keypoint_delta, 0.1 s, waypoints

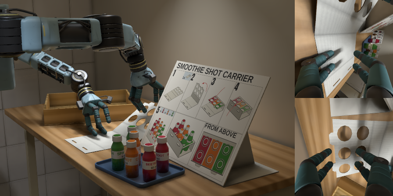R 0 367 1624, 25 96 15, -82 29 -49, 56, tips 19 -36 131, 19 36 131, -19 35 131, -19 -36 131. L -170 433 1583, 41 61 -68, 30 -80 -52, 45, tips 19 31 131, 19 -31 131, -19 -31 131, -19 31 131. Base. Camera 471, -1 21 98, 100 3 0

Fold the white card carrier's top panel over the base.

R521520512484510491489499495t500500500i500499500m500500500r500500500 L498510501509477486492520513t500500500i500473499m500469498r500500500 B500500500
